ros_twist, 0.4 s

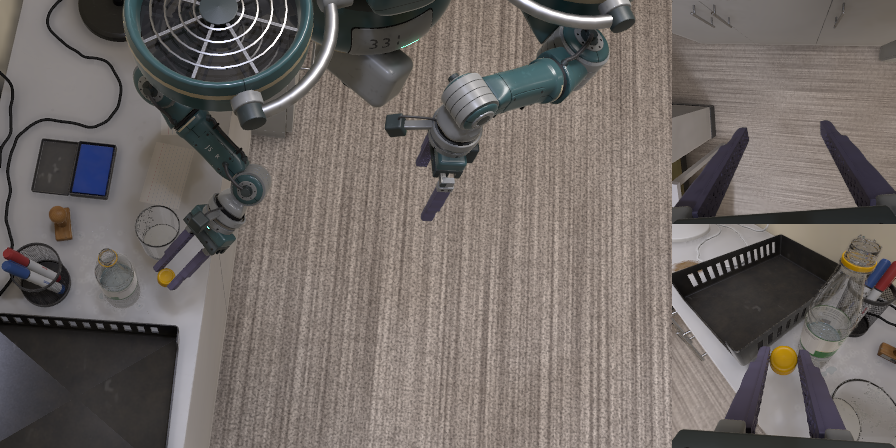R 256 -404 126, 28 -74 -61, -94 -35 -1, 30. L 339 -7 440, 7 -14 -99, -96 27 -11, 80. Camera 826 -400 1844, -31 16 -94, 31 95 6

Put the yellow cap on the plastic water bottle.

right_twist: {linear: {x: -0.033, y: -0.048, z: 0.215}, angular: {x: -0.17, y: -0.05, z: -0.01}}
right_gripper: {position: 0.000}
left_twist: {linear: {x: 0.000, y: 0.000, z: 0.000}, angular: {x: 0.00, y: 0.00, z: 0.00}}
left_gripper: {position: 0.080}
